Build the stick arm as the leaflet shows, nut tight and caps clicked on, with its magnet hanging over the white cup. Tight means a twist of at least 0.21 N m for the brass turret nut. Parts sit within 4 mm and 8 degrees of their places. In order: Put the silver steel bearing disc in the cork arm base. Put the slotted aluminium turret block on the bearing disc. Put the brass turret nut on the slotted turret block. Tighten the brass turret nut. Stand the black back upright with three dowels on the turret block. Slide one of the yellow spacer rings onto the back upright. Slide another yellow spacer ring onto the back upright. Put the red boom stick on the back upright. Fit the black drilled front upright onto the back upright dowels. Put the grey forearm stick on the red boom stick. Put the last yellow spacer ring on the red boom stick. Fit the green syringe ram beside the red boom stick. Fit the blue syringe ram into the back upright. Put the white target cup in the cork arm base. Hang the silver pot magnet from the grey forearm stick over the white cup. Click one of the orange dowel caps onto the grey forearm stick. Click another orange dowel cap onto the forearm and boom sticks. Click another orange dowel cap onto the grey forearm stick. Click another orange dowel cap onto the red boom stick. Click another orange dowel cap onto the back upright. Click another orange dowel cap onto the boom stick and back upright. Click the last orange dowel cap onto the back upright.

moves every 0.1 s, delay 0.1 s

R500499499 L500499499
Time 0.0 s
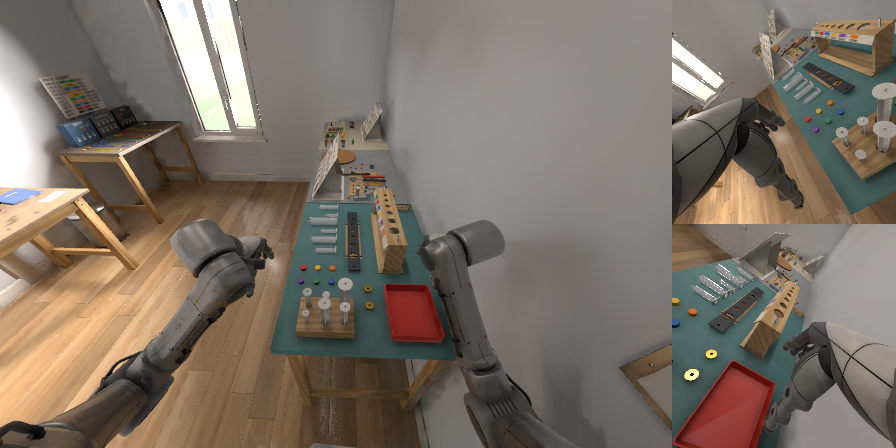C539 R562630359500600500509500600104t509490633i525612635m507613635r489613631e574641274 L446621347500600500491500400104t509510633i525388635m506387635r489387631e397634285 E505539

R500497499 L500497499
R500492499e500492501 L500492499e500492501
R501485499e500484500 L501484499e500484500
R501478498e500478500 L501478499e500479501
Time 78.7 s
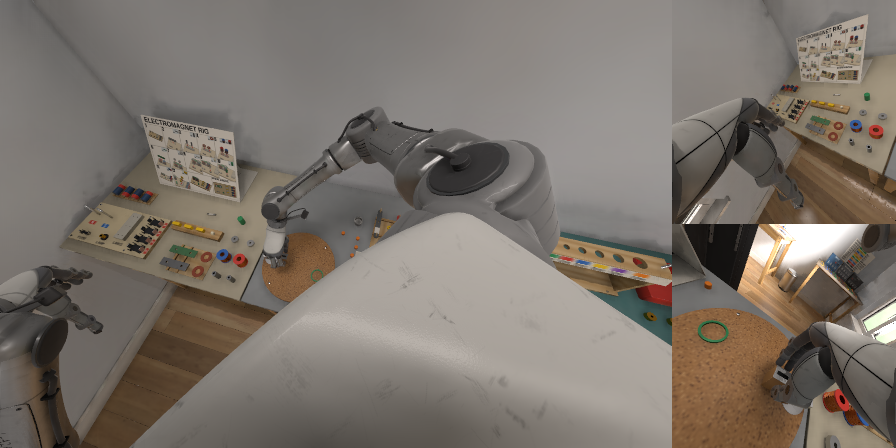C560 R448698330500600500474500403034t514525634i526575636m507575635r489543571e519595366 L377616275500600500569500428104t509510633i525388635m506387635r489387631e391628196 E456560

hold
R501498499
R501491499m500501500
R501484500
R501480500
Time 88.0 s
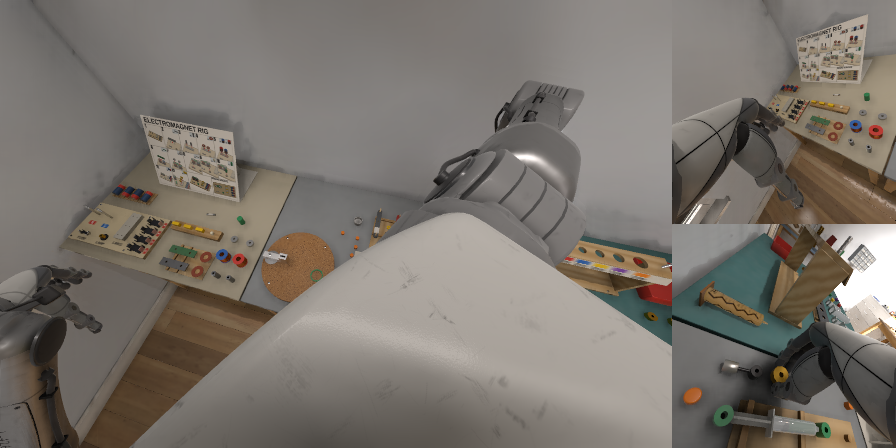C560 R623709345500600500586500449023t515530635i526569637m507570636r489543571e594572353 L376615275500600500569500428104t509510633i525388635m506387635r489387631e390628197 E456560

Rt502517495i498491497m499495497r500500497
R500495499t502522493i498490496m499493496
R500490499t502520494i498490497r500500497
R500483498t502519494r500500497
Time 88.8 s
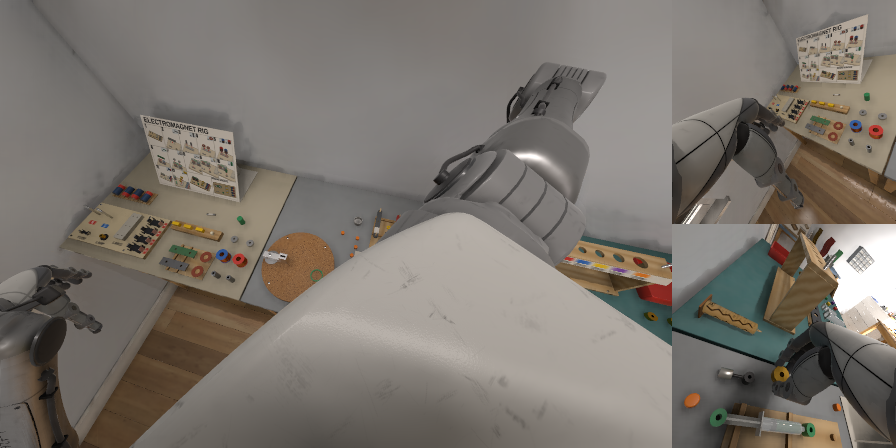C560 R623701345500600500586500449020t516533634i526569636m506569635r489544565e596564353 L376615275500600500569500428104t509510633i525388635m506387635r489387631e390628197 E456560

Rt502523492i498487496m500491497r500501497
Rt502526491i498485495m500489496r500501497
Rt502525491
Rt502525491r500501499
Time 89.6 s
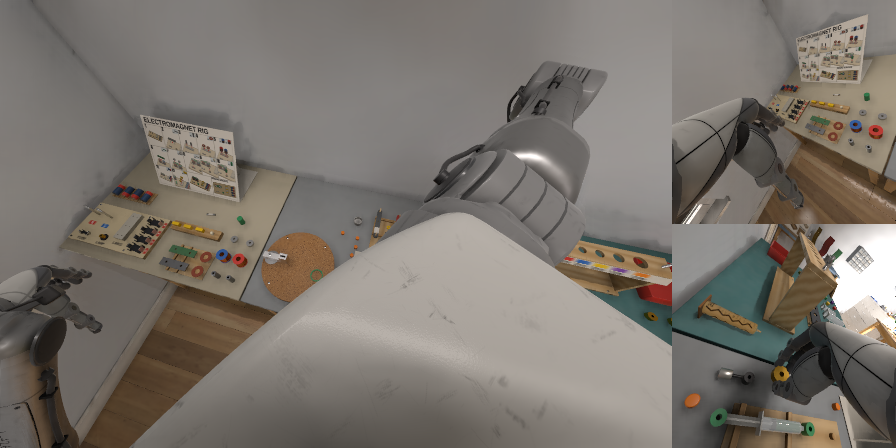C560 R623700345500600500585500447019t516533634i527568636m506569635r489547560e596564353 L376615275500600500569500428104t509510633i525388635m506387635r489387631e390628197 E456560

R468474497500510500500t501525491
R454481495500513500500t501525491
R447488495500513500500t501525491
R445492496500513500500t501525491
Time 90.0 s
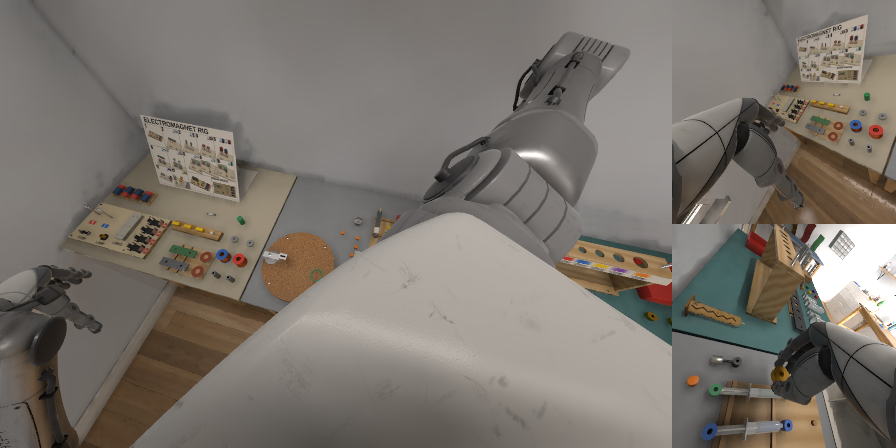C560 R605690344500600500574500433019t516533634i527568636m507569635r489547560e595554355 L376615275500600500569500428104t509510633i525388635m506387635r489387631e390628197 E456560

R444495495499512501500t501525491
R444496495499512501500t501525491
R445497495500512500500t501525491
R445497495500512500500t501525491
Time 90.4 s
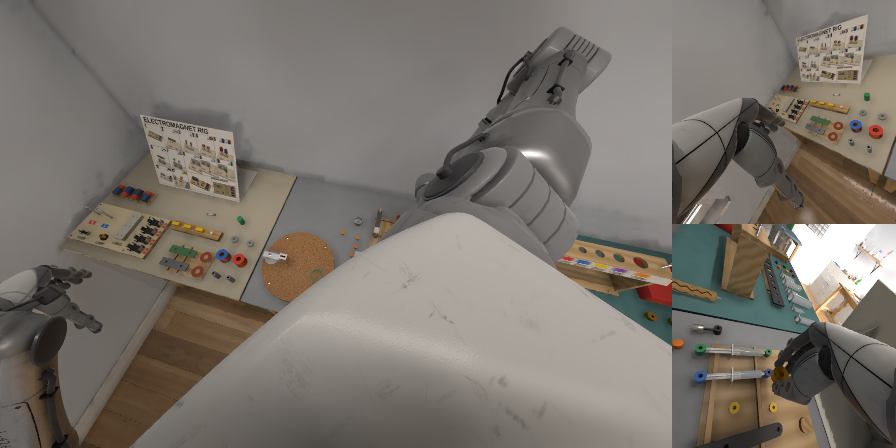C560 R584689343500600500563500422019t516533634i527568636m507569635r489547560e592555357 L376615275500600500569500428104t509510633i525388635m506387635r489387631e390628197 E456560

R445496495500512501500t501525491e481509512
R444496495499511501500t501525491
R445497496499511500500t501525491
R446497496500512500500t500521493i497487496m500492497
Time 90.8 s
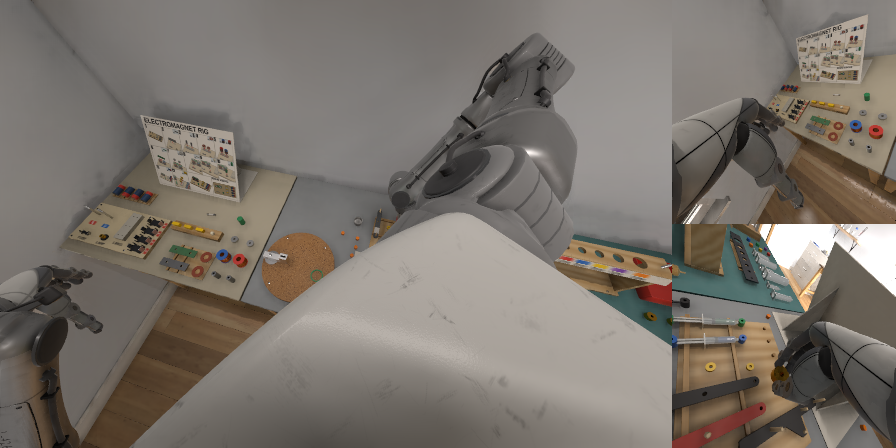C560 R560688341500600500549500413019t516533634i527568636m507569635r489547560e584560362 L376616275500600500569500428104t509510633i525388635m506387635r489387631e390628196 E456560

R445496495500512501500t501523492i497486495m500491496
R446496494500512501500t500521493i497487496m500492497
R446496495500511501500t500524491i497486495m500491496
R445496495500511501500t500521493i497487496m500492497
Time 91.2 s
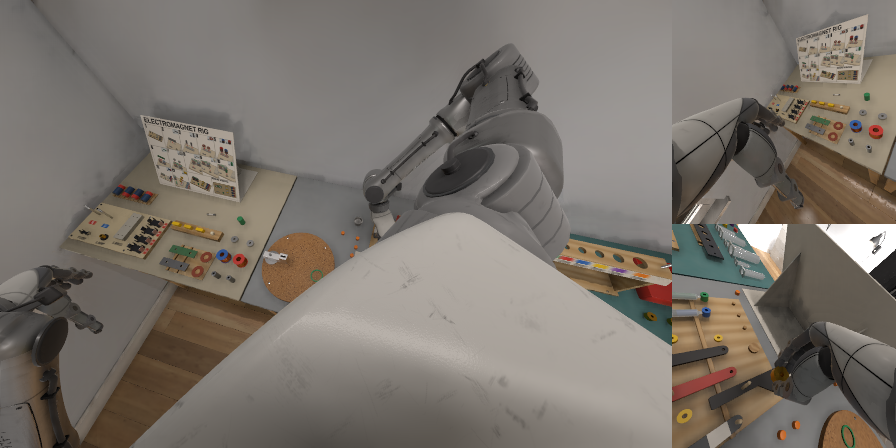C560 R534687339500600500531500405019t516533634i527568636m507569635r489547560e574567367 L376616275500600500569500428104t509510633i525388635m506387635r489387631e391628196 E456560

R445496496500512501500t500519494i497488496m500493497
R446497496499512500500t500518494e472512509
R445496495500512501500t500521493i497487496m500492497
R446496495500511501500t500519494i498488496m500493497
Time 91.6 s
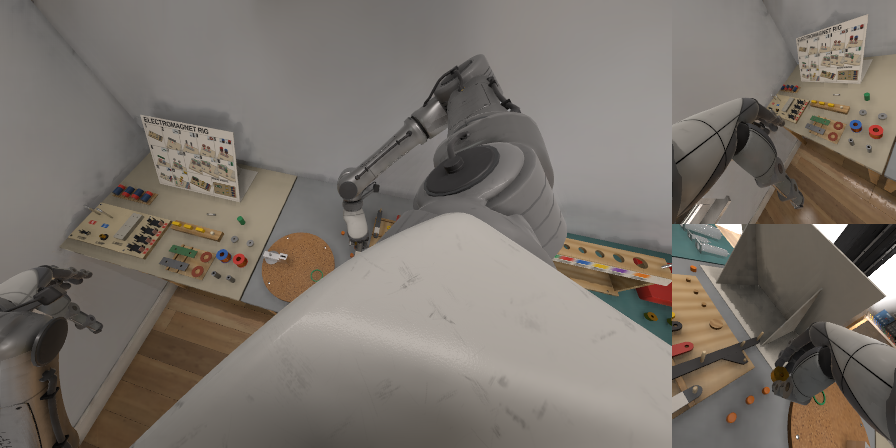C560 R513685338500600500515500401020t516533634i526568636m507569635r489547560e566571370 L376615275500600500569500428104t509510633i525388635m506387635r489387631e391628196 E456560

R446496495500511501500t500521493i497487496m500492497
R446496495500512501500t500519494m500493497
R446496495500512500500t500521493m500492497
R446496495500511500500t500524491i498485495m500491496e466510503
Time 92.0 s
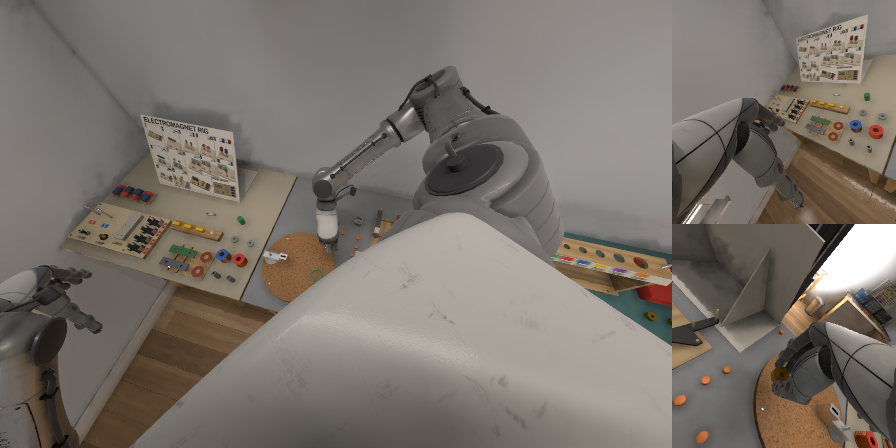C560 R490684337500600500498500400020t516533634i526569636m507569635r489547560e554577372 L376615275500600500569500428104t509510633i525388635m506387635r489387631e391628197 E456560

R445496496500511501500t500525491m500490496
R446496496500512501500t500525491
R447496495501512501500t500524491
R446497495501512501500t500524491i496485495
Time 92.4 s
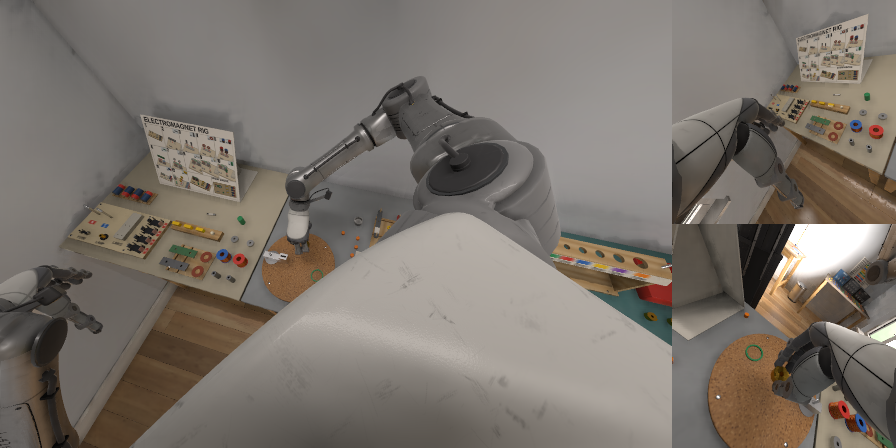C560 R463683335500600500479500402019t516534634i527568636m507569635r489547560e536583372 L377615275500600500569500428104t509510633i525388635m506387635r489387631e391628196 E456560

R446499495500512501500t500524491e464510495
R447502496500513501500t500524491e463512493
R451508496501513501500t500524491e467514491
R459516496501513501500t500524491e472517488
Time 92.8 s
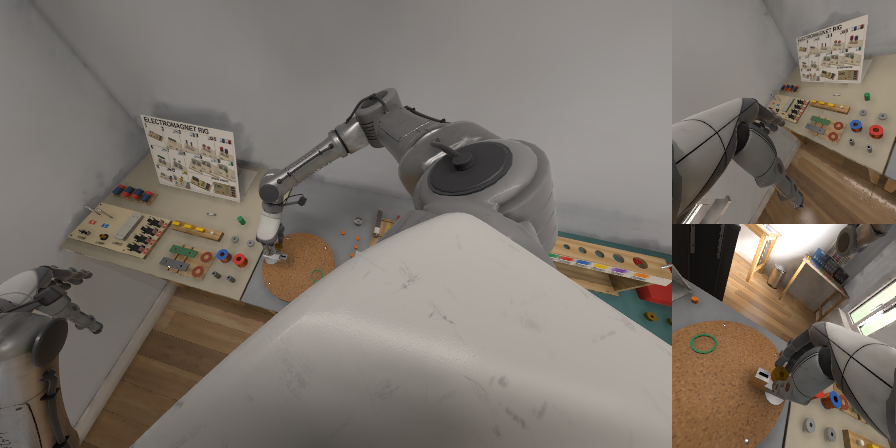C560 R443684334500600499463499407019t516534634i526569636m507569635r489547560e524586370 L377615275500600500569500428104t509510633i525388635m506387635r489387631e391628196 E456560

R477520498501509501500t500524491
R493521499501504502500t500524491
R501514500t500524491
Rt500524491
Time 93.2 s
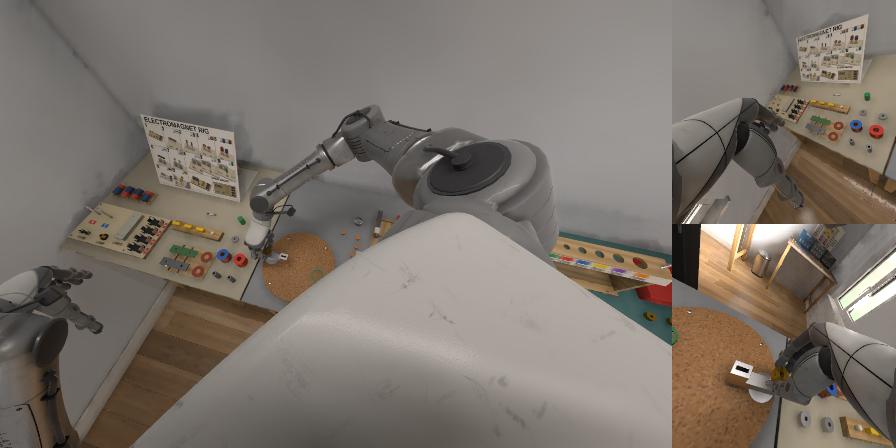C560 R434692333499600500453499412019t516533634i526569636m507569635r489547560e516593366 L377616275500600500569500428104t509510633i525388635m506387635r489387631e391628196 E456560

Rt499521493i497486495m500492497
Rt498517495i498488496m500494498
Rt498517495
Rt498517495
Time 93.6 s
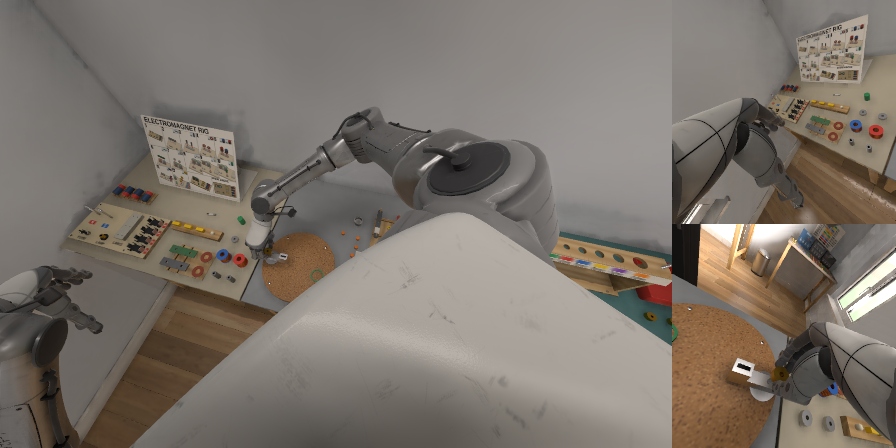C560 R434693334499600500453499412020t516533634i526568636m507569635r489547560e516594366 L377616275500600500569500428104t509510633i525388635m506387635r489387631e391628196 E456560

Rt498518495
Rt498518495
Rt498518495
Rt498518494
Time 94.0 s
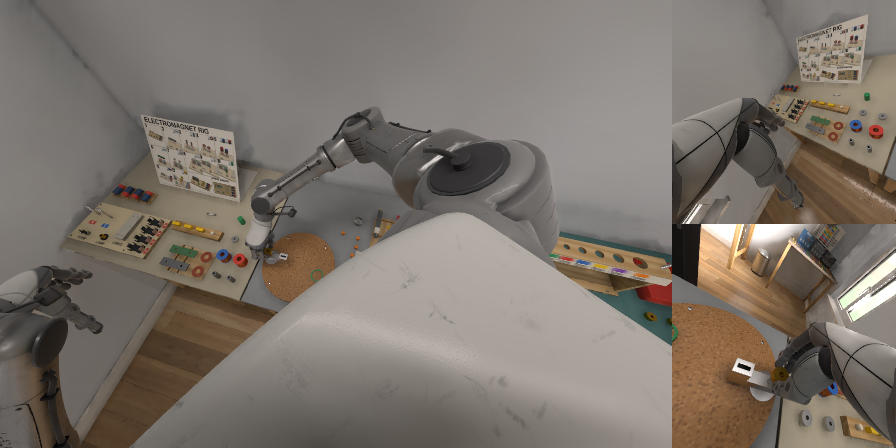C560 R434693334499600500453499412020t516533634i526568636m507569635r489547560e516594366 L377616275500600500569500428104t509510633i525388635m506387635r489387631e391628196 E456560

Rt498518494
Rt498518494
R502499500t498518495
R502499500500501500500t498518495
R501499499t498518495
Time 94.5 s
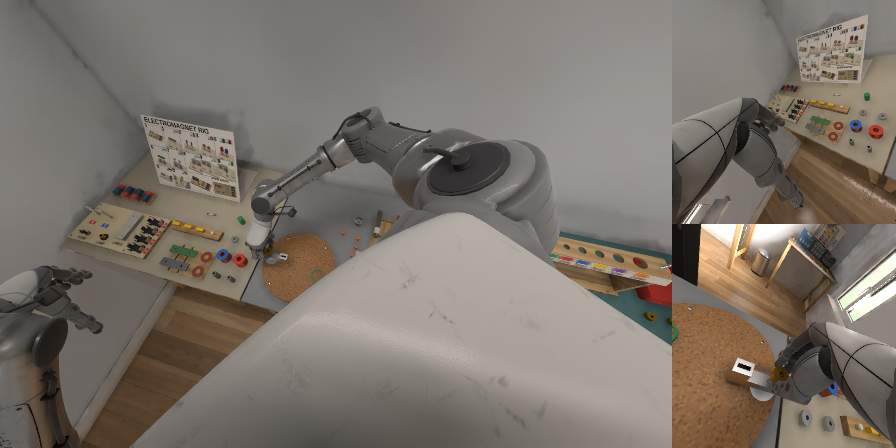C560 R434693334499600500453499412020t516533634i526568636m507569635r489547560e517594366 L377616275500600500569500428104t509510633i525388635m506387635r489387631e391628196 E456560

Rt498518494
R501501498t498518494
R501504498500499499500t498518494
R501506498t498518494
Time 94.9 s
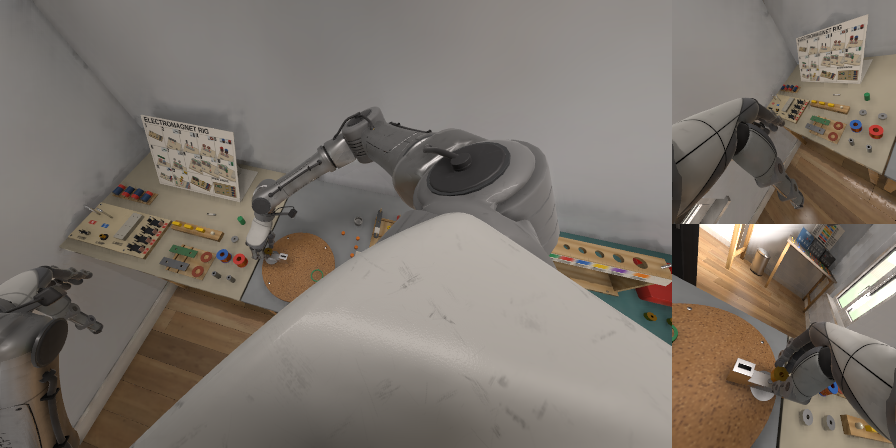C560 R434693333499600500453499412020t516533634i526568636m507569635r489547560e517595366 L377616275500600500569500428104t509510633i525388635m506387635r489387631e391628196 E456560

R501504499t498518494
R501502499t498518494
R501502499t498518495
Rt498518495
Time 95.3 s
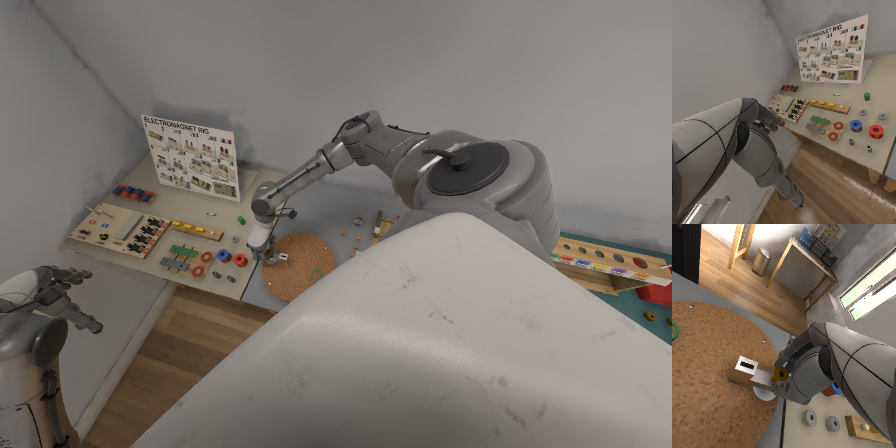C560 R434695333500600500453500412020t516533634i526568636m507569635r489547560e516596365 L377616275500600500569500428104t509510633i525388635m506387635r489387631e391628196 E456560

R501500499t498518494
Rt498518494
Rt498518494
Rt498518494
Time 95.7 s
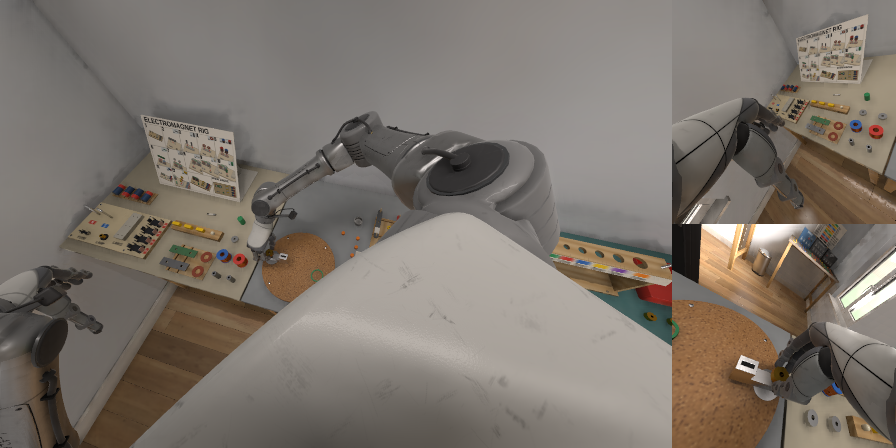C560 R434696333500600500453500412020t516533634i526568636m507569635r489547560e515596364 L377616275500600500569500428104t509510633i525388635m506387635r489387631e391628196 E456560

Rt498518494
Rt498518494
R501501499t497515495i498490497m500495498
R500504499t497513496i498491497m500496498
R500505499500510499500t497512497i498492498m500496499
R501503500501527499500t497512497m500497499
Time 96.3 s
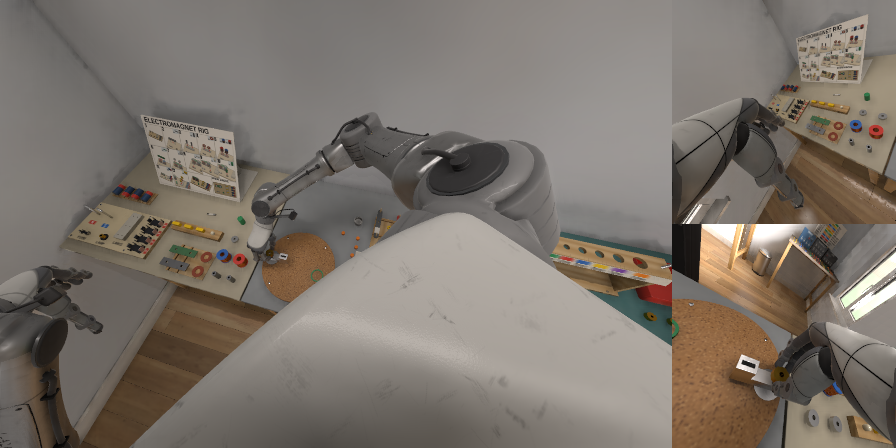C560 R434697333500600500452500412020t516532634i526568635m507569635r489547560e516598364 L377616275500600500569500428104t509510633i525388635m506387635r489387631e391628196 E456560

R502500499501539500500t497515496i498491498m500496499e538519495
R501499498500543501500t497515495
R501499497500544502500t497516495i498490497m500495498e555558460
R500499497501547502500t497515496i498492498
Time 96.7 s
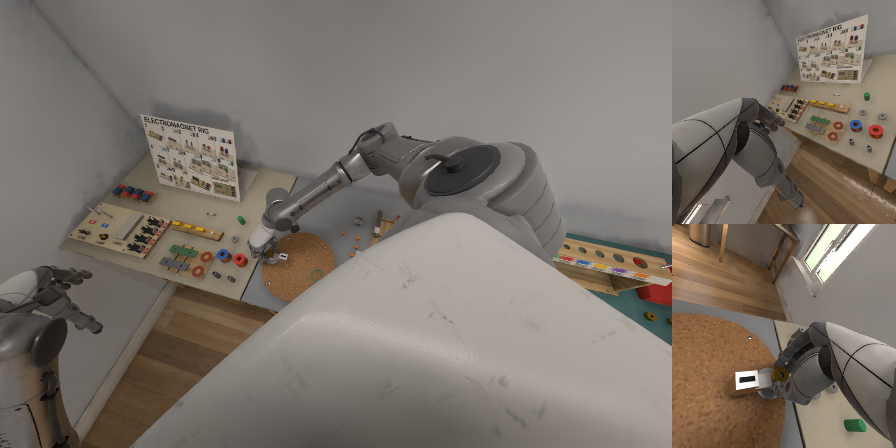C560 R434698333502600500417502444020t515532634i526568636m507569635r489547560e529605361 L377615275500600500569500428104t509510633i525388635m506387635r489387631e391628196 E456560

R500499498501552501500t497514496m500497499
R500499498502556501500t497514496i498493498
R500499499502557501500t497513496
R501499499502558501500t497512497i499494498
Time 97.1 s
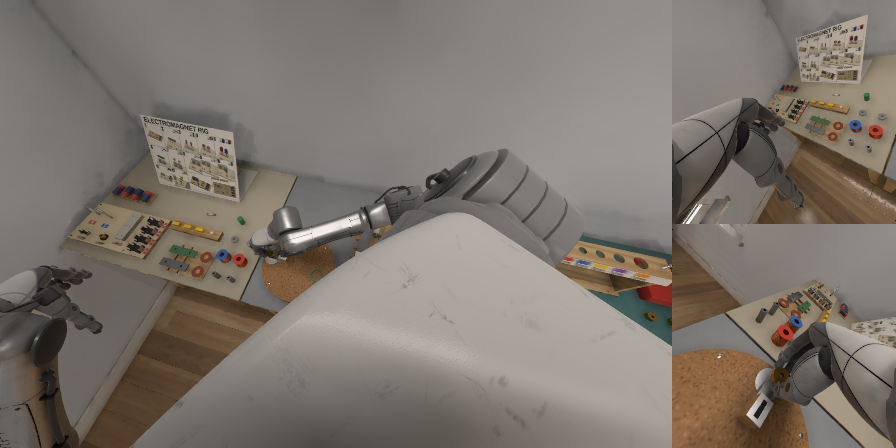C560 R434698333501600498401502514021t515531634i526567636m507569635r489547560e544632332 L376615275500600500569500428104t509510633i525388635m506387635r489387631e391628196 E456560

R501499499502557500500t496512497m500498499e473530419
R501499499502557499500t496512497e464514454
R500500499502557499500t496511497m500497499e459503485
R500499500502557499500t496511497e452499492
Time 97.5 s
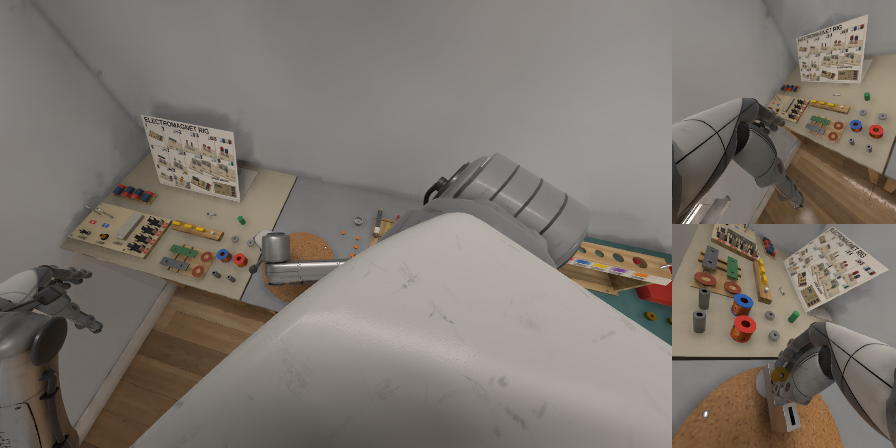C560 R434698334500600498445502583021t516532634i526568636m507570635r489547560e536645301 L376615275500600500569500428104t509510633i525388635m506387635r489387631e391628197 E456560

R500498500502557499500t496511497m500496499
R500499499502545499500t498506499i499496499m500498500e452497474
R501499499t500502500i500501500m500501500
R501499500501494499500t500500499i500501500m500501500
